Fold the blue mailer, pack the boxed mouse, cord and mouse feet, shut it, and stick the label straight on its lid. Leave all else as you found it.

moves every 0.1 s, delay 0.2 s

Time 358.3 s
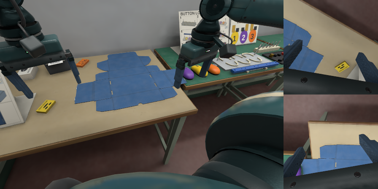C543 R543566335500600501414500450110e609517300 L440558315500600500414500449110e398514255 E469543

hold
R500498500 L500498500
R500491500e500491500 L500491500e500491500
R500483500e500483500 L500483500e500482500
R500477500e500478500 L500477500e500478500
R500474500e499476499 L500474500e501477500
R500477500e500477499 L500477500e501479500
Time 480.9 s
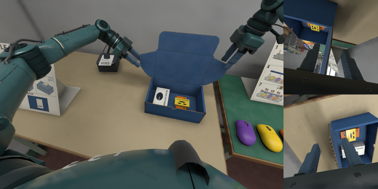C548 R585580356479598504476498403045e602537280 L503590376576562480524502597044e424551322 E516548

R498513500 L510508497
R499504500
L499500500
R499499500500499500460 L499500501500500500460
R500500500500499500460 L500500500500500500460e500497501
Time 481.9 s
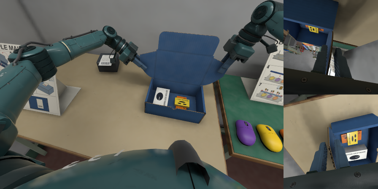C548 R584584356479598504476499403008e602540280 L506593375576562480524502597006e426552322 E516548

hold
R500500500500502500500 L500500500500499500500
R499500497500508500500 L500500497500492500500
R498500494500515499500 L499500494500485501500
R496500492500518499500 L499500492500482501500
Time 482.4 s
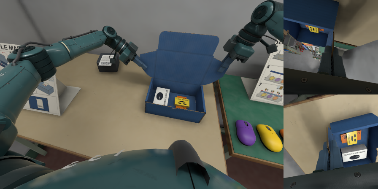C548 R584584355479598504471498404002e603541279 L506593375577562485518502598002e423552321 E516548

R496500492500519500500 L500500492499482501500
R496500493500519500500e511499492 L501500492499482501500
R495501494500519500500 L501501493499481501500
R494501494500518500500 L501501493499482501500e487483495
R494501494500518500500 L502501493499482501500
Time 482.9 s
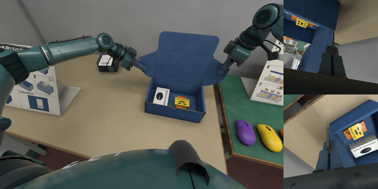C548 R582584352483598511439498420002e610542273 L506593371577562513483501598002e408549315 E516548

R494501495499518500500 L502501494499483502500
R494501495499517500500 L503501493499484502500
R494501496499516500500e501502499 L503502493498484502500e501496501
R494501496499517500500e501499499 L504502494498483502500e502510501
R493501496500518500500 L505502495499482502500e506513503
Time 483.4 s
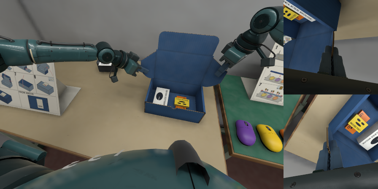C548 R579584349488598516415498448002e612543271 L507592367567562540449501586002e405540314 E516548

R493501496500518499500 L506502495499482501500e510513505
R492501497500518500500 L506502495498482501500e513510507
R492501498499518500500 L506502495498483501500e516510508
R492501499499518500500 L507501496498482501500e520509510
R492501499499518500500 L507501496499482501500
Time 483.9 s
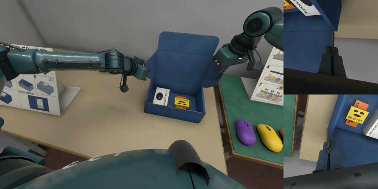C548 R575584347495598519403499478002e612542271 L509593364551562559424500565002e409547316 E516548

R492501500500518499500 L507502497499482501500
R492501500500518499500 L507502497499482501500
R491501501500518500500 L508502498499482501500
R491502501500518500500 L508502498499483501500
R492505497504514499500 L506505496503486500500
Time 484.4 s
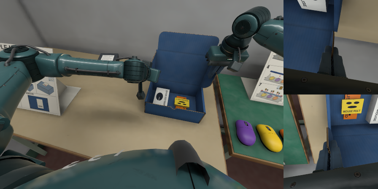C548 R571584347502598520401499514002e610542273 L513592362526562574406500534002e424552321 E516548

R493509492511509497500 L503509494509491498500e517513501
R494512488515503497500 L501511493513496497500e508515498
R495514487515500496500 L499512492514499497500e503515497
R496515487515498496500 L499512493515502497500e500514496
R497516487515496495500 L498513494515503498500
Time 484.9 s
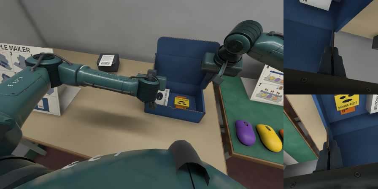C548 R568587343511591541404499529002e615545268 L514595359517542589402501519002e432559322 E516548

R498516488513494495500 L498512495513504499500
R498515489511493495500 L497512496512505500500
R498512492507495496500 L498509497508504501500
hold
hold
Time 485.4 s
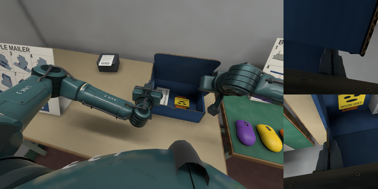C548 R568593337516574565403502523002e621552258 L512600356526514596404499526002e430566319 E516548

R498504499498498501528
hold
hold
hold
R501500501499500500500 L500504500499500501500
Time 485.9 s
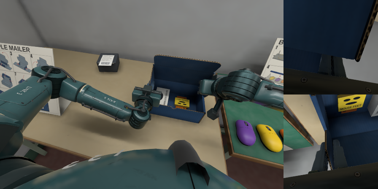C548 R567594337515575564402501521021e621552258 L513600356526515595404499527002e430566319 E516548

hold
hold
R498490491e503492498
R495473478e505484496
R496465475499497499500
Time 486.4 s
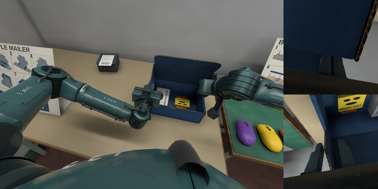C548 R567592335514576564402501521030e621550258 L513600356526515595404499527002e430566319 E516548

R498467481498493499500
R500470488497489499500
R502473494496486499500
R504476499496484499500
R505476500496483499500
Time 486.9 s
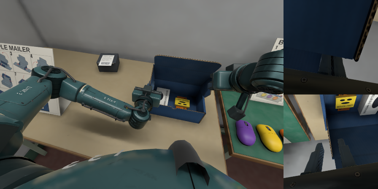C548 R566574326506578563400503505030e626541252 L513600356526515595404499527002e430566319 E516548

R504476500496483499500
R504475500496483499500
R504476500496482499500
R503476500496482499503
R501478502496483498500e498488503
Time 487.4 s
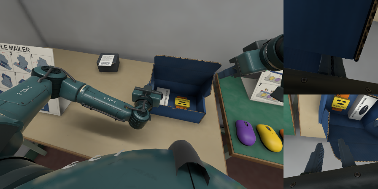C548 R568559326486583554405504468030e629536246 L513600356526515595404498527002e430566319 E516548

R498480504496483498505
R492483507496483499500
R485487511496483499508
R478492516496483498500
R472498520496483498509
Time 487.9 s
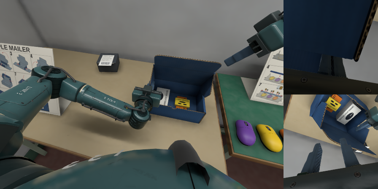C548 R565550329473587542419503441046e625531253 L513600356526515595404498527002e430566319 E516548

R468500523496483499500
R466501524496483499509
R466501524497483498500
R466500524497483498509e463492532
R466499524496483499500e459490530
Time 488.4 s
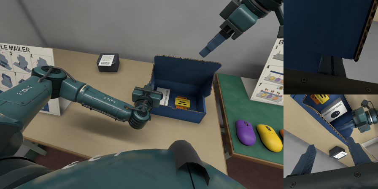C548 R547549341464590524443499418063e610529273 L513600356526515595404498527002e430566319 E516548

R466499524497484499507
R468501523497484498500
R471503521497486498500
R479510515498490499500
R490520508500495500500
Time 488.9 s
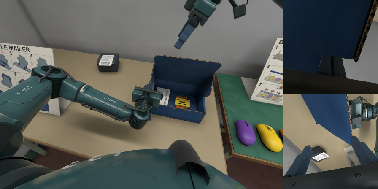C548 R529550353462592505472493404079e584524288 L513600356527515595404498527002e430566319 E516548

R498519503
R501509501
R500502500500500500500
hold
hold
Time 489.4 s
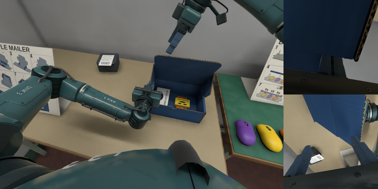C548 R526557355462592503476493403079e580528290 L513600356527515595404498527002e430566319 E516548

R499503496
R497508488
R496513483
R496517481e518509494
R496522483
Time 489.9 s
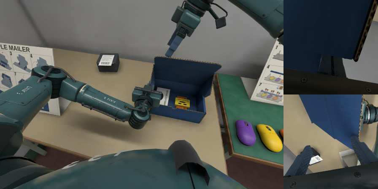C548 R525560350462592503476493403079e585530288 L513600356527514595404498527002e430566319 E516548

R497527485
R499530493 L499502502
R501531503499499500491
R503529512
R504525515501500499478
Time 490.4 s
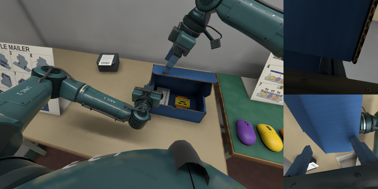C548 R524572345461592502476492403076e590537287 L513599356527514595404498527002e430566319 E516548

R503519512
R503513508503501499480
R502509506507501498500
R502509505513500497490
R502509506516500496490e516499492
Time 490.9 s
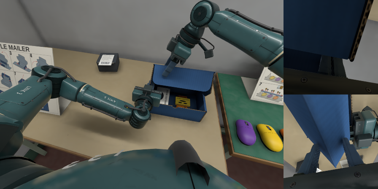C548 R525580350463592507476497403042e590541287 L513599356526514595404498527002e430566319 E516548

R502509506516500495492e513500493
R502508505512500496500e509501495
hold
hold
hold
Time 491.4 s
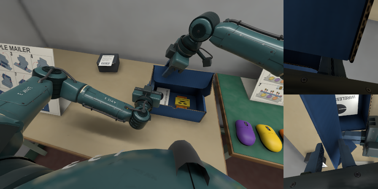C548 R525582352468590529476522405030e596541284 L513600356526514595404498527002e430566319 E516548

hold
hold
R500500501500500500500 L500501501500500500500
hold
R500500501
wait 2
L500500500500500500528
hold
L500500501
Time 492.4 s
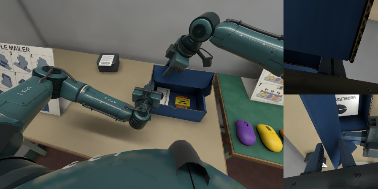C548 R525582352468590529477522405030e596541284 L513600356526514596404498527002e430566319 E516548

hold
hold
L500500500
L498499493
L493495475499500500500
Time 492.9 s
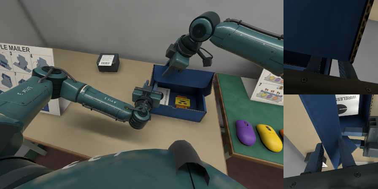C548 R525582352468590529476522405030e596541284 L513600356526514595404498527030e430566319 E516548

L488489467498499500500e493501498
L485483478e490494500
L483477492e483487500
L477472501500501501500e473479498
R500504498503500499500 L473472507500502504500
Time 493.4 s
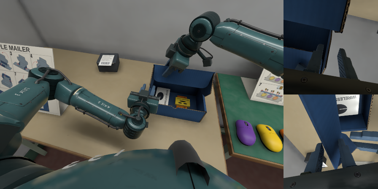C548 R525582352468590529476522405030e596541284 L506593345526516595404498526030e424564318 E516548

R502511494509500497500 L470478511501503508500
R503517490515499495500 L471486514501503511500
R502520488517499494500 L472493516500504513500
R499519488517500495500 L477498516499505514503e471477485
R499519487517500495500 L478503519499505515500e478479486
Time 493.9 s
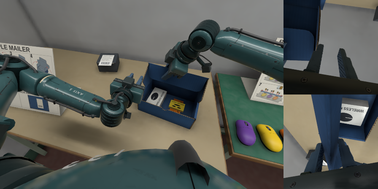C548 R525586349472584547479542412030e602544280 L492583351529521593407483533030e405551312 E516548

R499520488518500495500 L480506521498505516506
R499521490518500496500 L480507521497504516500
R499520491517500496500 L480507521498504516504
R500520492516500496500 L480507522498505516500
R499516494512500497507 L481507522498505516503
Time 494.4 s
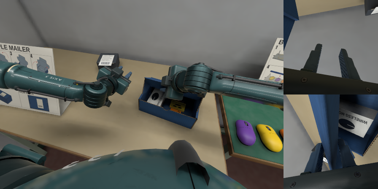C548 R524594344478567571483569430030e605554275 L481585360530532590418460541040e394542305 E516548

R500511495502500499500 L481506521498504516500
R500506496495500500509 L481507521497504517503
R500505497492500501500e500497501 L480507521497504517500e498488498
R500504497491500501508e500491503 L480506521498505516503e500488499
R500504496490501502500e500489504 L481506521498505516500
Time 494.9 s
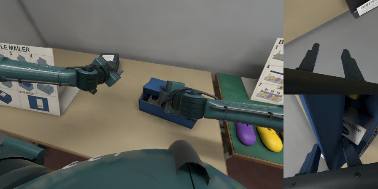C548 R523600341479561577485575436045e605559274 L470589372525545586439439550046e391537302 E516548

R499502496488501503510 L480507521498504516504
R499502494485500503500 L480507521498504516500e502498502
R500500494483500503512 L481507521498505516503e502498502
R499500493482500504500 L481507521497505517500e504498504
R499501493483500504508 L481506521498504517503e505499505
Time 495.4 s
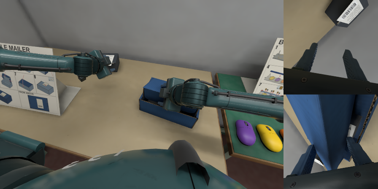C548 R522601338476576561481558421068e605553276 L459593384517555582464426557056e392534303 E516548

R498505492486500503500 L481506520498504516500e506498506
R497511492490500502500 L481507520498504516503e507499507
R498520493494500501500 L482506520498504515500
R498524494 L485506516498503512500
R499529495 L493503508499502506500
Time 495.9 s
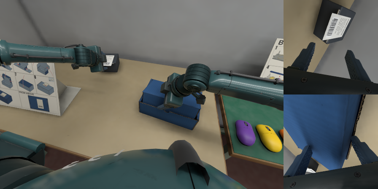C548 R522604335471586541478536409080e604551277 L449597396506562579494422562062e396533307 E516548

R500529497 L498502503
R502525498
hold
hold
R503522501
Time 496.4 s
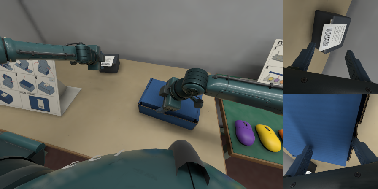C548 R521607334469587539476533409079e604554277 L446598399503563578502422563062e397533308 E516548

hold
L501502502
L501503503
L501503503
hold
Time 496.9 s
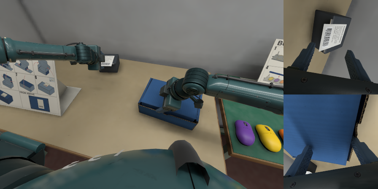C548 R521606334468587539475532408079e604554277 L446598399503563578501422563062e397533308 E516548

hold
R503521501
R503516502
R502510503
R502504504
R501498504
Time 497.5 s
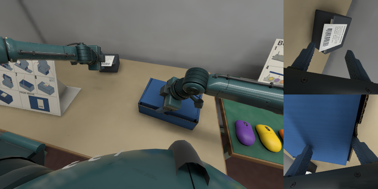C548 R521606334469587538475532408080e604553277 L446599399503563578501422563062e397533308 E516548

R500493503
R500487503
R500481502 L500500500
R500481500
R500487499
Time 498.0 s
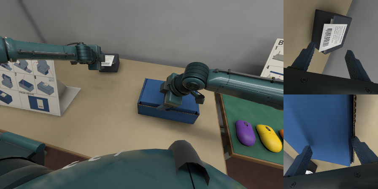C548 R521601335471587539478533408080e603550277 L446599399503563578501422563062e397533308 E516548

hold
hold
hold
R500509501498500500500
R500517501496500501500
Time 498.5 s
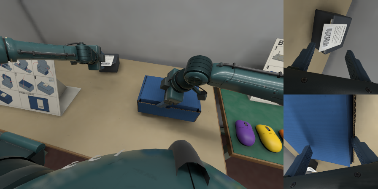C548 R521599335471587539478533408080e604549277 L446599399503563578501422563062e397533308 E516548

R500517501496500501500
R501512501496500501500
R501508500494500501500
R500504501493500502500
R500503501493500502500
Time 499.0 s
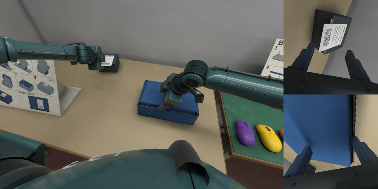C548 R521606335469590529478523405080e602553278 L446599399503563578501422563062e397533308 E516548

R500503501493500502500
R500503501492500501500
R500504501491500501500
R500503501491500502500
R500503500491500502500
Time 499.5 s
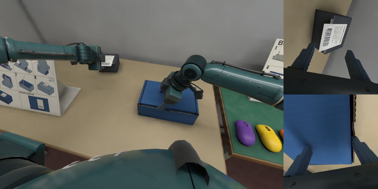C548 R521607336466592517477510403080e599553280 L446599399503563578501422563062e397533308 E516548

R500501500492501502500
R500502499491501502500
R500503498489500502500
R500505497489500503500
R499507495
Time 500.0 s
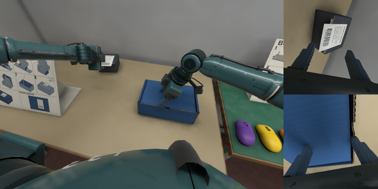C548 R522606337463593507477498403080e596553282 L446599399503563578501422563062e397533308 E516548

R499508494492501502500
hold
hold
R499509494491500498500
R499509494489499495500
R499509494488499493500e483493511
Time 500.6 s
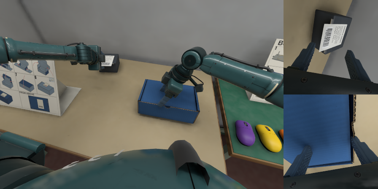C548 R522605337463593505477497403080e595553282 L446599399503563578501422563062e397533308 E516548

R500509494488499492500e480495512
R500509494488499492500e479498511
R500509494488499492500
R500509494488499491500
R500509494488499491500
